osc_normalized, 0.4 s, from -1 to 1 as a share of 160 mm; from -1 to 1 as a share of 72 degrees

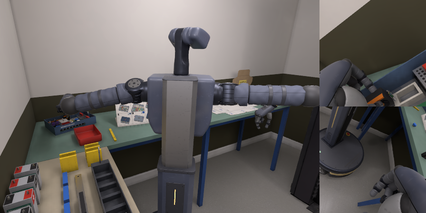R 286 -508 90, 3 -12 -99, -15 98 -13, 18, tips 15 24 124, 15 70 125, 7 44 73, -10 40 66, -21 39 60. L 344 830 66, 20 19 -96, -54 -80 -27, 7, tips 15 -32 124, 15 -62 125, 7 -45 62, -10 -43 56, -22 -42 51. Base. Camera -822 -13 547, 94 12 -31, 13 -99 1

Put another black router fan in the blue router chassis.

[0.000, 0.000, 0.000, 0.000, 0.000, 0.000, 0.62, 0.000, 0.000, 0.000, 0.000, 0.000, 0.000, 0.000, 0.000, 0.000, 0.000, 0.000, 0.000, 0.000, 0.000, 0.000, -0.005, 0.006, -0.013, 0.008, 0.012, 0.000, 1.00, 0.000, 0.000, 0.000, 0.000, 0.000, 0.000, 0.000, 0.000, 0.000, 0.000, 0.000, 0.000, 0.000, 0.000, 0.000, 0.000, 0.000, 0.000]
